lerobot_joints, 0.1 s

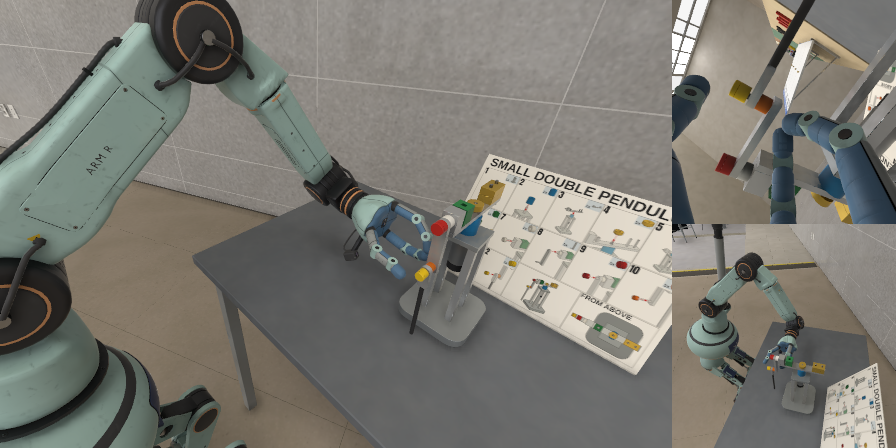R joints 5 31 105 -87 81 56, 449 -293 201, -4 -99 -14, 100 -4 0, 42, tips 0 -73 147, 7 3 145, -7 3 145. Torso joints 183. Base. Camera 38 -462 529, 61 56 -56, 69 -72 4
{"j1.pos": 5.1, "j2.pos": 30.9, "j3.pos": 104.8, "j4.pos": -87.1, "j5.pos": 81.1, "j6.pos": 55.9, "grip.pos": 30, "thumb_x.pos": 0.0, "thumb_y.pos": -72.7, "thumb_z.pos": 147.2, "index_x.pos": 6.8, "index_y.pos": 2.9, "index_z.pos": 145.0, "middle_x.pos": -7.0, "middle_y.pos": 2.9, "middle_z.pos": 145.2, "t1.pos": 183.3, "forward.pos": 0.0, "left.pos": 0.0, "turn_left.pos": 0.0}

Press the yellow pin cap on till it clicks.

{"j1.pos": 6.7, "j2.pos": 31.0, "j3.pos": 105.0, "j4.pos": -88.4, "j5.pos": 80.0, "j6.pos": 56.1, "grip.pos": 31, "thumb_x.pos": 0.0, "thumb_y.pos": -73.1, "thumb_z.pos": 147.2, "index_x.pos": 6.8, "index_y.pos": 4.4, "index_z.pos": 146.5, "middle_x.pos": -6.4, "middle_y.pos": 4.1, "middle_z.pos": 146.2, "t1.pos": 183.3, "forward.pos": 0.2, "left.pos": 0.0, "turn_left.pos": 0.0}
